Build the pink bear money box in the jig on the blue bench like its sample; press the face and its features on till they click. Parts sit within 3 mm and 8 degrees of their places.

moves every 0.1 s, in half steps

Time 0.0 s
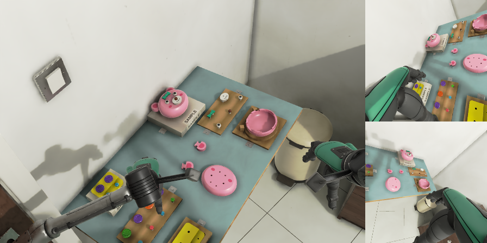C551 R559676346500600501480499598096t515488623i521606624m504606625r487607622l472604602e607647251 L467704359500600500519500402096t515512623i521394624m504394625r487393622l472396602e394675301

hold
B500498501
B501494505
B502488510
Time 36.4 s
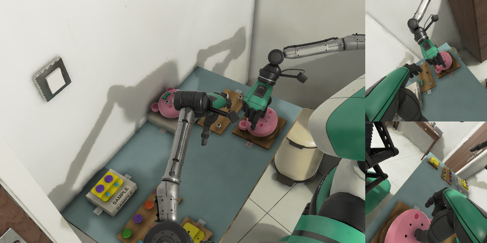C551 R544742443496600495443493418035t515513624i515581626m506543574r490540566l479539559e637678458 L508706411500600500451500413096t515528614i521379614m504377615r487378611l472383592e479678311

R502522502 L500500500
R504526504
R504532504
R506534503
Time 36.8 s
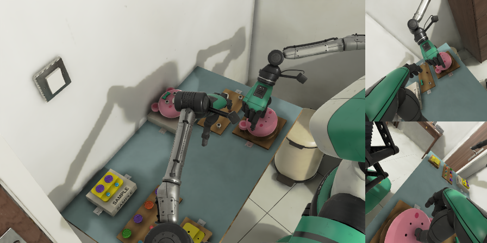C551 R544743444496600496443495418033t516514623i515581626m506543574r490540566l479539559e636678458 L508706410500600500451500413096t515528614i521379614m504377615r487378611l472383592e479679311

R506534503
Rt499497502
R504534502t499496502
Rt498496502
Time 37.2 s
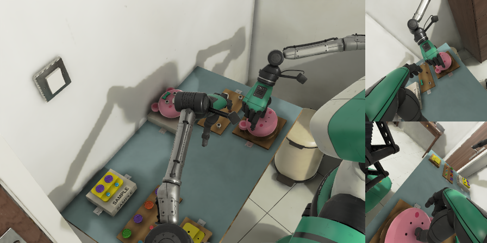C551 R544743444497600498443496418032t516515624i515581626m506543574r490540566l479539559e636678458 L508706410500600500451500413096t515528614i521379614m504377615r487378611l472383592e479679311

R504530500t498500501i500497500
R504504502t499507501i500492500
R502478514t499511501i500488500
R488470553t500503500i500495500
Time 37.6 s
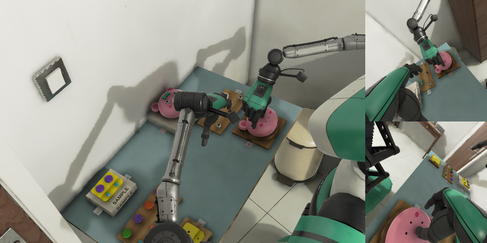C551 R544741445497600496443495418024t515520625i515574626m506543574r490540566l479539559e637678458 L508707411500600500451500413096t515528614i521379614m504377615r487378611l472383592e479679311

R477478592498500502500t500505499i500493499m500500499r500500499l500500499
R471502613i500497500m501500500r499500500l500499500e438494515
R468520621t500505499i500495499m501500500
R471530617502500500500t501510498i501491498m500500498r500500498l500500498
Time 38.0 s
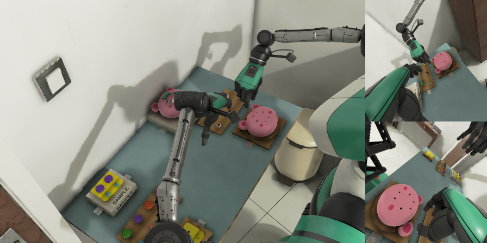C551 R539740467496600494443493418016t515525624i515569625m507543574r490540566l478539559e625677460 L508706411500600500451500413096t515528614i521379614m504377615r487378611l472383592e479678311

R474534602502500498500t500500501i500499500m499500501r501500500l501500500
R481528576t500500501i500499500m499500501
R486520553t500505499i500494499m500500499r500500499l500500499
R493510527t500499500i499502500m500501500r499500501l500500501
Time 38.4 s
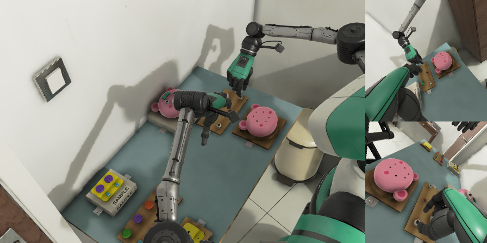C551 R534746485497600494443494418011t515528624i516564625m506543574r491540565l479539559e610681461 L508706411500600500451500413096t515528614i521379614m504377615r487378611l472383592e479678311

Rm500500501
Ri499506501
hold
R500502498
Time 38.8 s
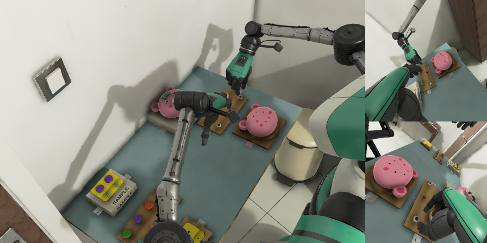C551 R534747486497600495443494418014t515526624i515567625m506543575r490540566l479539560e609681461 L508706411500600500451500413096t515528614i521379614m504377615r487378611l472383592e479678311

R498518496
R499534492
R501538494
R500530498
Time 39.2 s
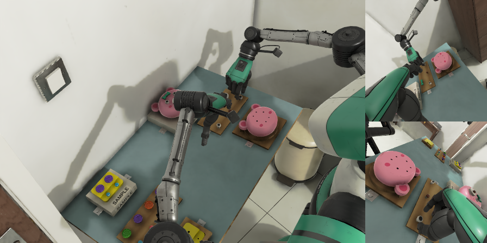C551 R534753485497600495443494418014t515526624i515568625m506543575r490540566l479539560e608684461 L508706411500600500451500413096t515528614i521379614m504377615r487378611l472383592e479678311

R500516500e494500499
hold
R500500500
hold
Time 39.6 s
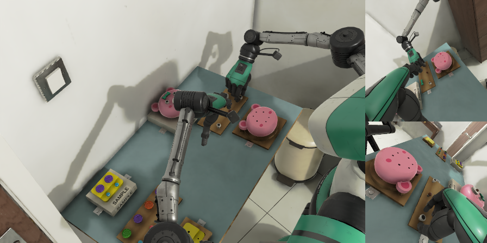C551 R534755485497600495443494418014t515526624i515568625m506543575r490540566l479539560e608684461 L508706411500600500451500413096t515528614i521379614m504377615r487378611l472383592e479679311

Rt500503500i500498500
Rt500505500i500496500
Rt500505500
Rt500504500i500496500
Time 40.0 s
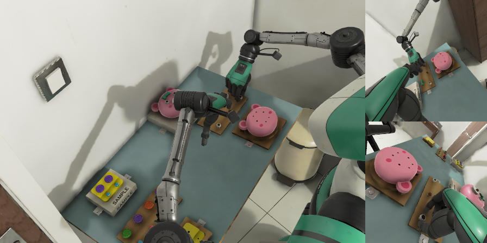C551 R534755485497600495443494418009t515530624i515565625m506543575r490540566l479539560e607684460 L508706411500600500451500413096t515528614i521379614m504377615r487378611l472383592e479679311

Rt500504500i500496500
Rt500504500i501496500
Rt500499500i501496500
Ri501496500
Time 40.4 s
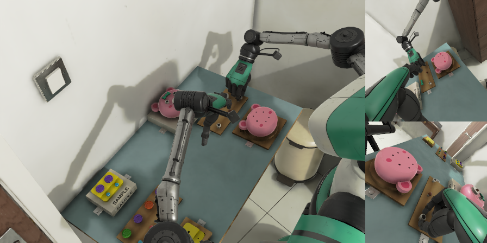C551 R534755485497600495443494418005t515532625i516560625m506543575r490540566l479539560e608684460 L508706411500600500451500413096t515528614i521379614m504377615r487378611l472383592e479679311

Rt500501500i500499500
Rt500506499i500497499m500500499r500500499l500500499
R500498498t500510498i500495498m500500497r500500497l501500497
R500492500t500508498
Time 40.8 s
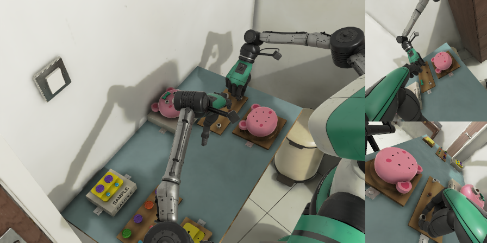C551 R534755485497600495443494418003t515533624i516559625m506543573r490540565l479539558e608684461 L508706411500600500451500413096t515528614i521379614m504377615r487378611l472383592e479679311

R500482498t501508498i501494498m500500497r500500497
R503466494m500500497r500500497l501500497
R508452487m500500497
R524450463m500500497r500500497
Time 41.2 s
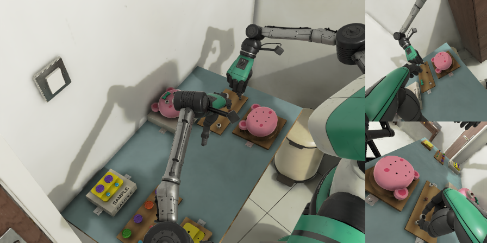C551 R535747483497600496443495418003t515533624i516559625m506544569r490540561l479539555e611681461 L508706411500600500451500413096t515528614i521379614m504377615r487378611l472383592e479679311

R542456434m500500497r500501497l500501498
R552462417
R554468412m500500497r500501498
R549480419r500501498l500501499
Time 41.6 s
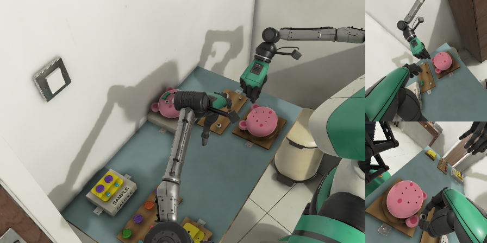C551 R546739466497600496443495418003t515533624i516559625m506544566r490541559l479540553e631678459 L508706411500600500451500413096t515528614i521379614m504377615r487378611l472383592e479679311

R540492432
R528506453
R515514474
R505512489
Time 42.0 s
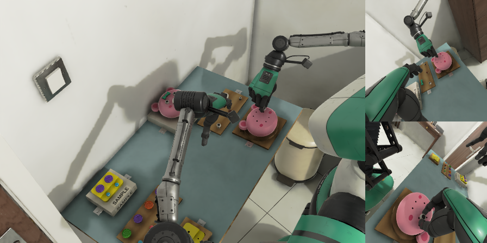C551 R551741457497600496443495418003t515533624i516559625m506544565r490541558l479541552e640678456 L508706411500600500451500413096t515528614i521379614m504377615r487378611l472383592e479679311

hold
hold
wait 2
R500504498
R500508498
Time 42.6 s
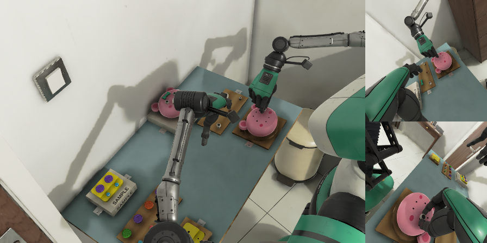C551 R551741457497600496443495418003t515533624i516559625m506544565r490541558l479541552e640678456 L508706411500600500451500413096t515528614i521379614m504377615r487378611l472383592e479679311

R500510500
hold
R500502500
hold
hold
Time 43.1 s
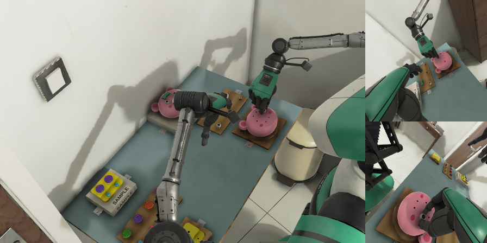C551 R551743457497600496443495418003t515534624i516559625m506544565r490541558l479541552e640678457 L508706411500600500451500413096t515528614i521379614m504377615r487378611l472383592e479679311

Rt500503499i500497499
Rt500499500i500499500
Ri500501500
Rt500498500i500502500
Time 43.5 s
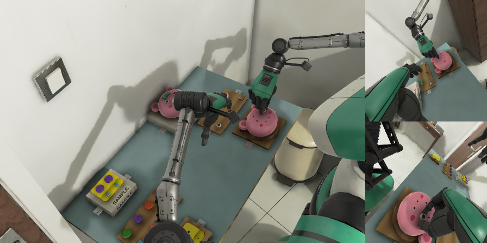C551 R551743457497600496443495418004t515533624i516560625m506544565r490541558l479541552e640678457 L508706411500600500451500413096t515528614i521379614m504377615r487378611l472383592e479679311

Rt500497500i500502500
Rt500496500i500503500
Rt500492501i500506500m500500502r500500502l500500502
Rt500491501i499505500m500498504r500500504
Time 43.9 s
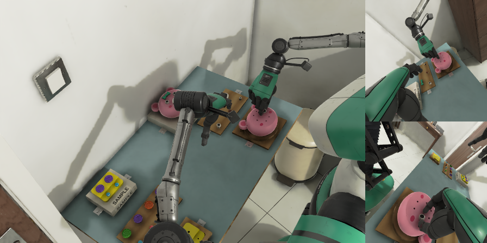C551 R551743457497600496443495418009t515530624i516565625m506543566r490541559l478541553e640678457 L508706411500600500451500413096t515528614i521379614m504377615r487378611l472383592e479679311

Rt500491501m500500507r500499503l500499505
Rt500492500r500500502
R500492500r500500502l500499504
R500478498t500495500m500500502r500500502l501499503
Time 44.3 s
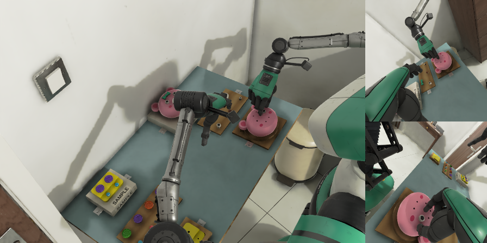C551 R551742457497600496443495418018t515522624i515568625m506543572r490541562l478539558e640678457 L508706411500600500451500413096t515528614i521379614m504377615r487378611l472383592e479679311

R493472489t500501500m500500502r500500502l501500501
R483482474498500502500t500503500r500500502l501500501e498492502
R481498472t500504500r500500502e494490503
R490512485e496498502
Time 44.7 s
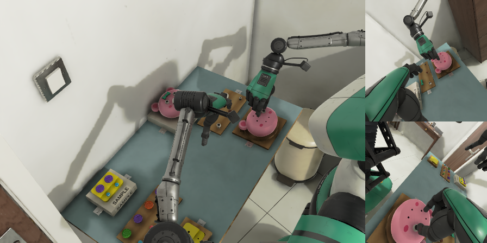C551 R548739452496600495443493418016t515525624i515568625m506543574r490541565l479539559e639677457 L508706411500600500451500413096t515528614i521379614m504377615r487378611l472383592e479678311

R498518498r500500502
R504518502r500499501
R504518502
R504524502
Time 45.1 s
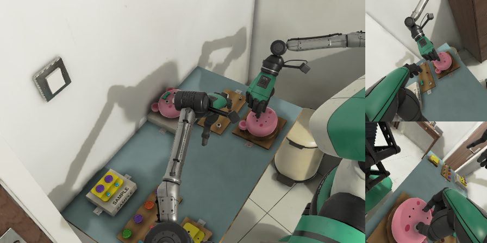C551 R548741452496600495443494418013t515527623i515568625m506543574r490540566l479539560e639677457 L508706410500600500451500413096t515528614i521379614m504377615r487378611l472383592e479678311

R502526502498500500500t500499501
hold
Rt500497502
hold
Rt499496502
R502512498t499495502
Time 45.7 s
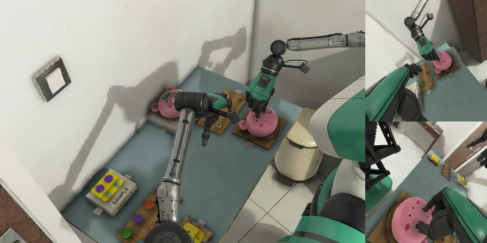C551 R548741453496600496443495418012t516528624i515568625m506543574r490540566l479539560e638677457 L508706410500600500451500413096t515528614i521379614m504377615r487378611l472383592e479679311

R500486500
R474474501t499495502
R434476500t500499500
R403496499500500500500t500502499
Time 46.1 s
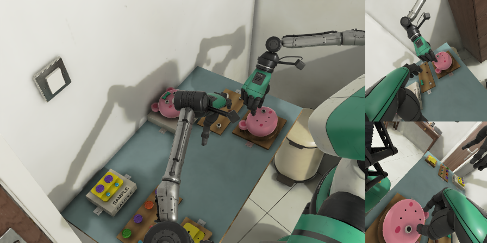C551 R541737453496600494443493418017t514523626i515568625m506543574r490540566l479539560e633677459 L508706411500600500451500413096t515528614i521379614m504377615r487378611l472383592e479679311

R389520499502500500500e391496518
R393534502502500500500
R405538503
R426536500
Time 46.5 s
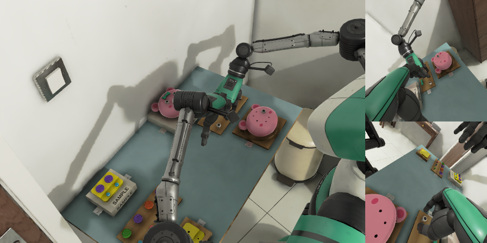C551 R519743453498600494443494418015t515526625i515568625m506543574r490540566l479539560e610678461 L508706411500600500451500413096t515528614i521379614m504377615r487378611l472383592e479679311

R446526500
R468514500
R486506500
R498502500502500500500
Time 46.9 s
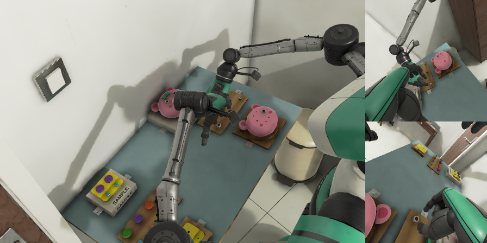C551 R511747453497600495443494418015t515526625i515568625m506543574r490540566l479539560e602681460 L508706411500600500451500413096t515528614i521379614m504377615r487378611l472383592e479679311

hold
hold
R500516496
R501534492
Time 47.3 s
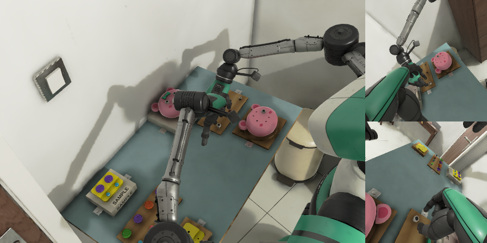C551 R511748453497600495443495418015t515526625i515568625m506543574r490540566l479539560e602681460 L508706411500600500451500413096t515528614i521379614m504377615r487378611l472383592e479679311

R501538494e494510497
R500530498e494506497
R500516500
hold
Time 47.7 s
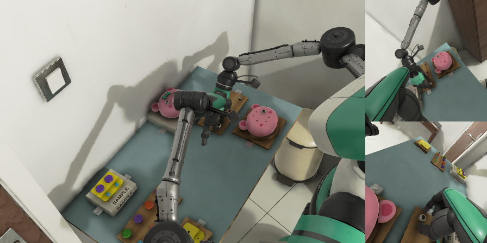C551 R511755452497600495443495418015t515526625i515568625m506543574r490540566l479539560e600683460 L508706411500600500451500413096t515528614i521379614m504377615r487378611l472383592e479678311

R500498500
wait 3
Rt500506500i500495500
hold
Ri500495500
